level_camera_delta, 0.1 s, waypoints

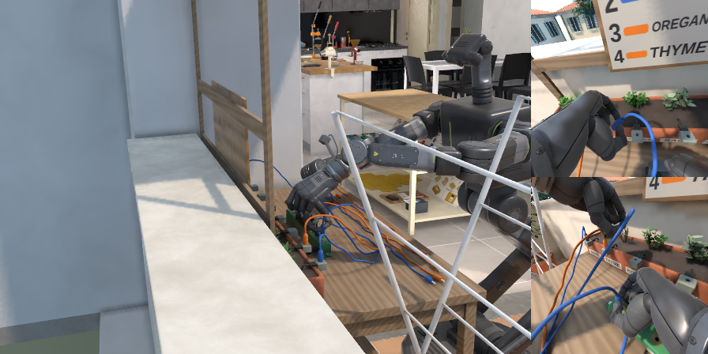R 146 623 1583, 41 74 -53, -77 -2 -64, 2, tips 19 34 107, 18 58 109, 6 46 62, -10 44 55, -22 42 50. L 69 525 1500, -33 88 34, 80 7 59, 1, tips 17 -35 105, 18 -58 108, 6 -46 62, -10 -44 56, -22 -42 51. Base. Camera 685, -1 27 96, 100 4 0

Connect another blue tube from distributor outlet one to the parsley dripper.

R500500500501500500498t502523485i505478484m500499500r500500500l500500500 L484530529524495513499t502491496i501509494m500500500r500500499l500500500 B500500500
